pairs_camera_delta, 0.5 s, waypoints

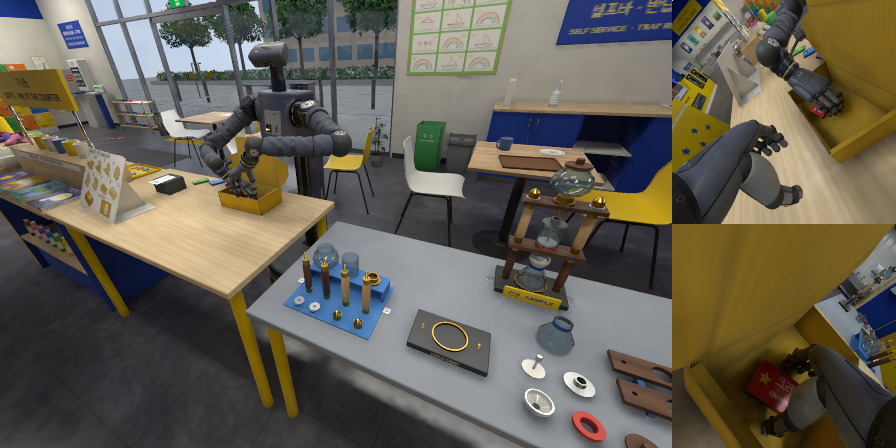R -453 -123 1404, 4 86 51, 99 3 -12, 85, tips 15 -3 125, 21 96 126, 3 97 126, -12 97 122, -28 95 107. L -371 -140 1163, 4 86 51, 89 21 -41, 60, tips 15 -9 124, 21 -84 126, 4 -85 125, -13 -85 121, -28 -87 109. Base. Camera 1394, -4 -86 -51

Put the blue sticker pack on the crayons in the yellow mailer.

R: position x=-3 y=-27 z=-20 grip=+1 thumb thumb_x=+0 thumb_y=+0 thumb_z=+0 index index_x=+0 index_y=+0 index_z=+0 middle middle_x=+1 middle_y=+0 middle_z=+0 ring ring_x=+0 ring_y=+0 ring_z=+0 little little_x=+0 little_y=+2 little_z=-2 | L: position x=+0 y=+0 z=+0 thumb thumb_x=+0 thumb_y=+0 thumb_z=+0 index index_x=+0 index_y=+0 index_z=+0 middle middle_x=+0 middle_y=+0 middle_z=+1 ring ring_x=+0 ring_y=+0 ring_z=+0 little little_x=+0 little_y=+0 little_z=+0 | base forward=+0 left=+0 turn_left=+0.0
